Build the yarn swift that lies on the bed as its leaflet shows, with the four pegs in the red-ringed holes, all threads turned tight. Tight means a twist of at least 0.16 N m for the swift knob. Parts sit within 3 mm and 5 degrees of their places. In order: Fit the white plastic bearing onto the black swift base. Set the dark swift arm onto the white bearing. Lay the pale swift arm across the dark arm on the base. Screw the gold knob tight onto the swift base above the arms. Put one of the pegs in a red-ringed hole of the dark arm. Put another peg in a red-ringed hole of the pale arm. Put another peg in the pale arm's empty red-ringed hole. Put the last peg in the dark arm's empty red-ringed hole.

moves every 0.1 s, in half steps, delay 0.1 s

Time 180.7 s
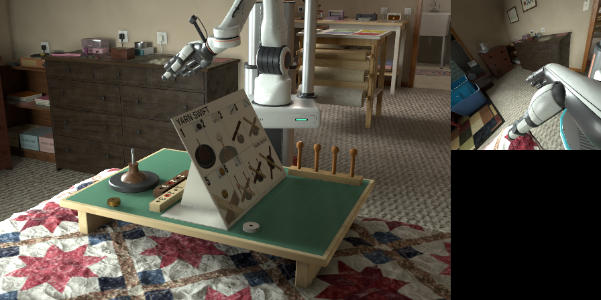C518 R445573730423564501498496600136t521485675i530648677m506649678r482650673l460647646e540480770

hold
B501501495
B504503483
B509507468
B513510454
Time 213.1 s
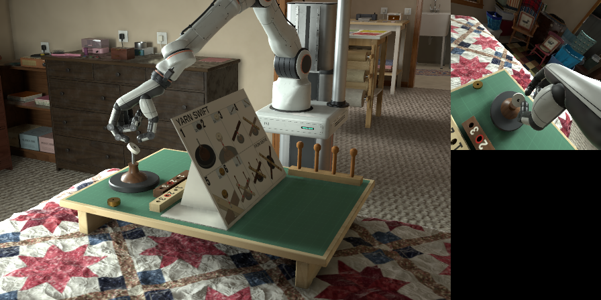C518 R429609623500598483400500502006t525546654i525586657m509561603r486557591l470556583e523502710

Rt500503500i500495500r500500501
Rt500503500i500495500
Rt500503500i500495500
Rt500503500i501495500
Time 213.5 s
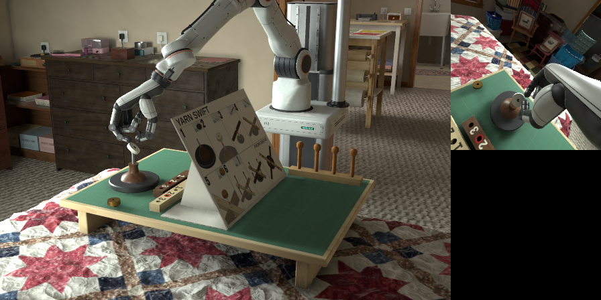C518 R429608623500599483400500502000t524550655i526581657m509562605r486557594l470556585e523502710

Rt500504500i500500499
Rt500504500i500501500
Rt500504500
R501496501t500504500
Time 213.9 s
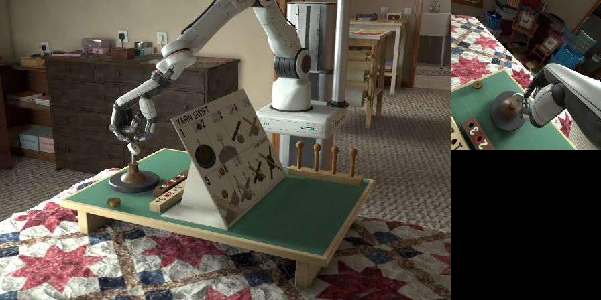C518 R429608623500599483400500502000t524555655i526579656m509562606r486557594l470556585e523502710

R501484501t500499500i500499500
R501470501t500501499i500496499m500500498r500500498l500500499
R501454501t501502498i501495498m500499495r500500496l501500496
R501448501r500500496
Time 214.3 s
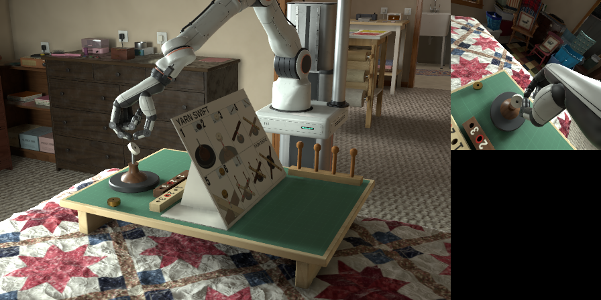C518 R429605623500598483400500503000t524556655i526578657m509562605r486557594l470556585e524501711

R501450501t500503499m500500495r500500496l501501496
R501462501t500501500i500499500m500500495r500500496l501501496
R501478501r500501496l500501497
Rm500501497l500501498
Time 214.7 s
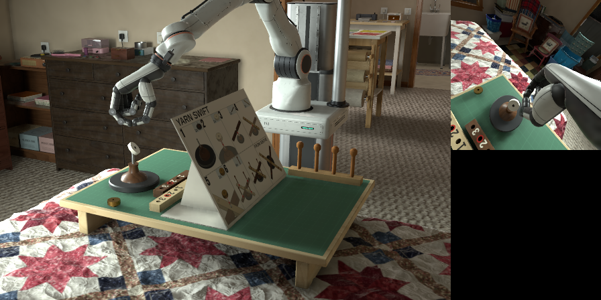C518 R429596623499598483400500502000t524558654i527576656m509561599r486557588l470556579e526499713

Rm500501499r500502499
hold
Rt500502500r500501500
Rt500498503i499504505m500499504
Rt499479517i498526519m499501529r500500501l501500501
Rt498455523i500549523m497523562r500500503l501499502
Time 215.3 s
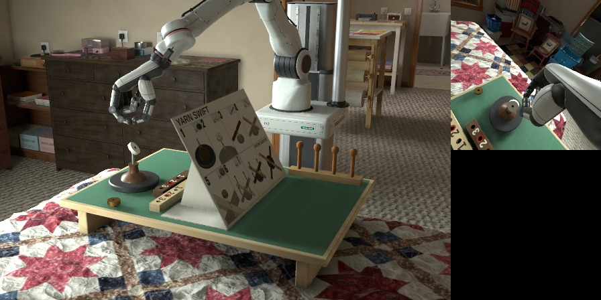C518 R429595623500599483400500502000t524557655i526577658m509562597r486559586l470557577e526499713

Rt497440518i503558515m496564574r499501504l501498504
Rt497453506i506542502m500575551r499501504l500499506
Rt499469498i507520498m503556520r500500503l500499505
Rt500486497i506511497m503525501r500499502
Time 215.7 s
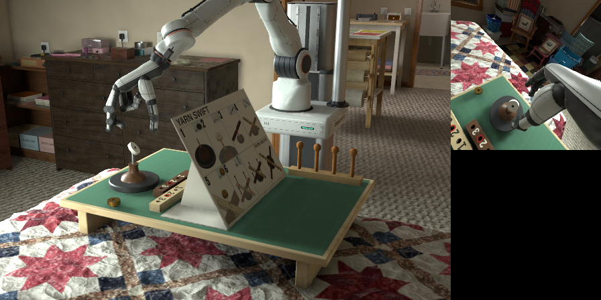C518 R429595623500599483400500502106t521499678i528638680m506616676r486559590l470556582e526499713

Rt500492498m501516499r500499502
Rt500497499i501503499
Rm500508500r500499502
hold
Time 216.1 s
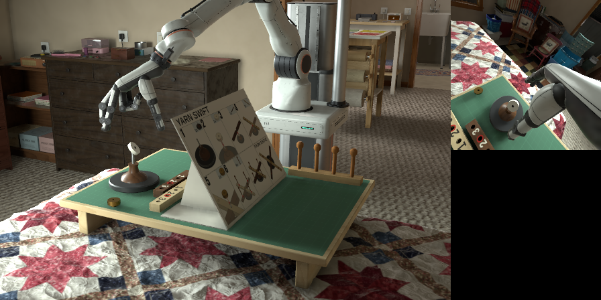C518 R429595623500599483400500502136t521485675i534645678m509647678r486558592l470555585e526499713

Rr500499501
B500496500
B500485500
B501471500
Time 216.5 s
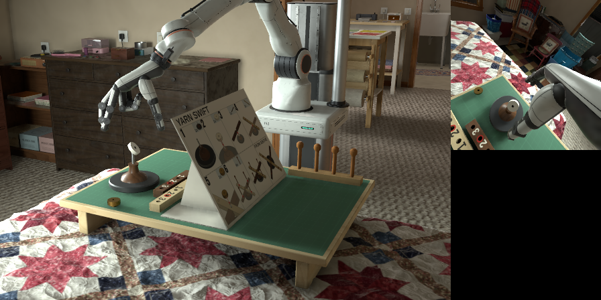C518 R429595623499599483400500502136t521484675i533647678m509649678r486557594l470555585e525499713

B502459499
B502450499
B502444499
B502440499
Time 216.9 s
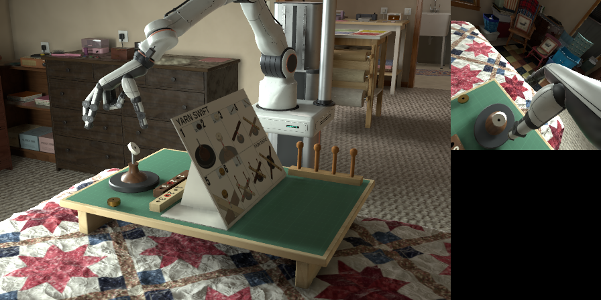C518 R413595630499599483400500503136t521484675i533647678m509649678r486557594l470555585e510499720

B502438499
B501441499
B501447499
B502455499
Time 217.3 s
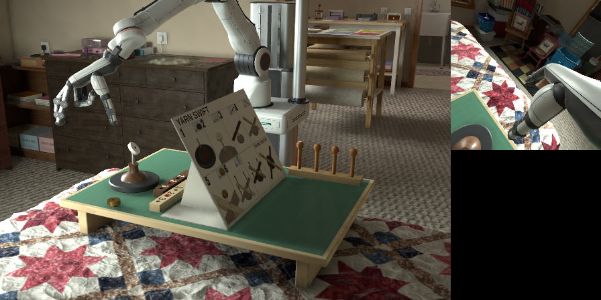C518 R388595641500599483400500503136t521484675i533647678m509649678r486557594l470555585e486499731

B501466499
B501478499
hold
hold
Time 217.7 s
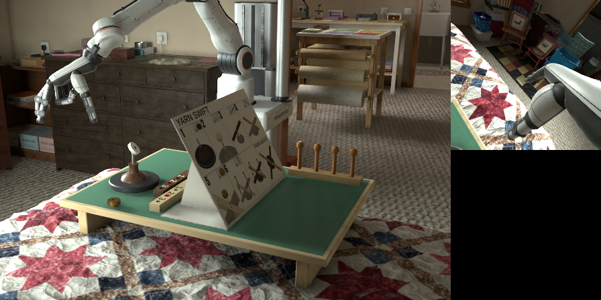C518 R373595648500598483400500503136t521484675i533647678m509649678r486557594l470555585e471499737

hold
hold
hold
R501498501
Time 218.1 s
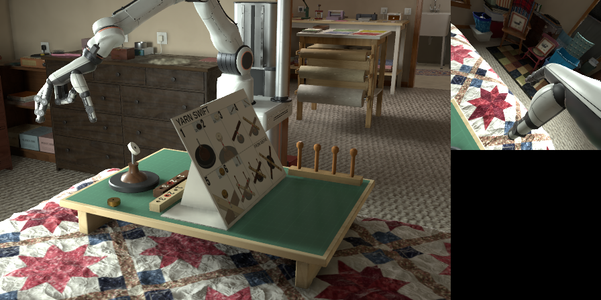C518 R373595648500599483400500503136t521484675i533647678m509649678r486557594l470555585e471499737

hold
hold
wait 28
R513484499500498500500t500508501i500497500m500497500
R524470497503496500500t500514501i500491500m500491500
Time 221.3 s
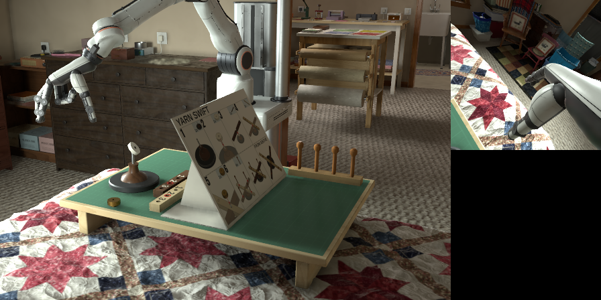C518 R373595648500599483400500503136t521485675i533647678m509649678r486557594l470555585e471499737

R538462495507488502500t500516501i500489500m500488500
R548466494510482502500t500513500m500488500
R553470493513476505500t500513500i500492499m500488500
R549478491515472505500t500515500i500489500m500488500
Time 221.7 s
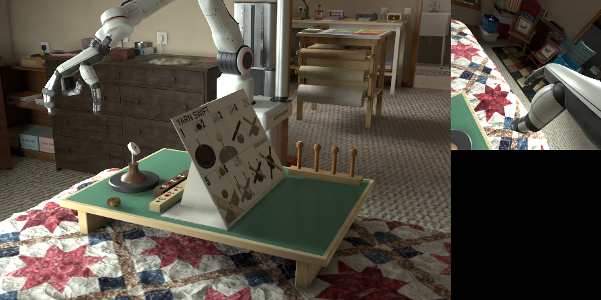C518 R382587646499599488400498493111t521503676i533635678m509636678r486557594l470555585e475495739

R546482491517468506500t500516500i500488500m500488500
R544484492517470506500t500513500i500488500m500488500
R546488491518470508500t500510500i500488500m500488500
R547490490517470509500t500502500i500488500m500488500
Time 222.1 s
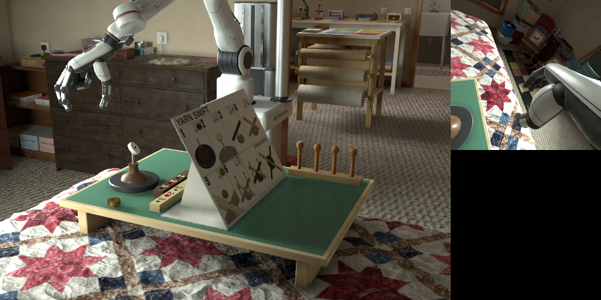C518 R392584645495600500405495470078t521521676i533620678m508620678r486557594l470555585e481492741

R546494488515470511500t500501500i500495500m500490500
R546496488515472511500t500501500i500495500m500495500
R546498485516472512500t500498500i501500500m501500500
R546502485516472512500t500507499i500495499m500497499r500500498l500500499
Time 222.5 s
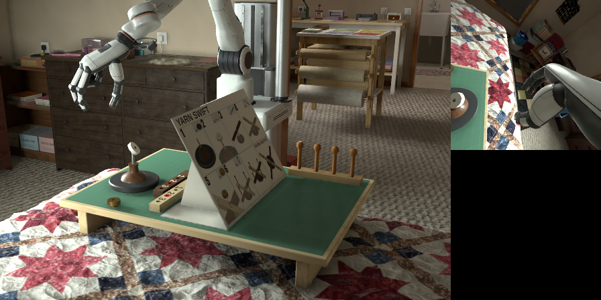C518 R401583642484598511415492448066t521523676i533611678m508609678r486557594l470555585e485490743

R546504485515472513500t500501500i500498500m500499500r500499500l501500500
R546506485515472513500t500507500i500497500m500497500r500500499l501500499
R545508484515472513500t501515498i499492500m500492499r500501497l501501497
R543510482515472513500t500499500i500500501m500500501r500500501l500500501
